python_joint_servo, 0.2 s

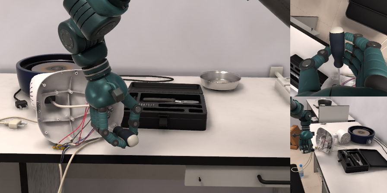R joints -59 47 87 24 62 -75, 379 443 91, 1 -36 -93, -42 85 -33, 24, tips 0 -24 145, 35 18 146, 12 19 146, -12 18 146, -35 16 146. Camera -571 403 510, 94 -1 -33, 0 -100 2
arm.servo_j([-1.033, 0.819, 1.522, 0.415, 1.078, -1.309])
arm.gripper.move(0.024)
arm.move_thumb(0.000, -0.024, 0.145)
arm.move_index(0.035, 0.018, 0.146)
arm.move_middle(0.012, 0.019, 0.146)
arm.move_ring(-0.012, 0.018, 0.146)
arm.move_little(-0.035, 0.016, 0.146)

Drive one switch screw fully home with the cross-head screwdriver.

arm.servo_j([-1.027, 0.818, 1.522, 0.403, 1.074, -1.305])
arm.gripper.move(0.009)
arm.move_thumb(0.000, 0.004, 0.133)
arm.move_index(0.035, 0.006, 0.142)
arm.move_middle(0.012, 0.005, 0.140)
arm.move_ring(-0.012, 0.008, 0.143)
arm.move_little(-0.035, 0.007, 0.143)
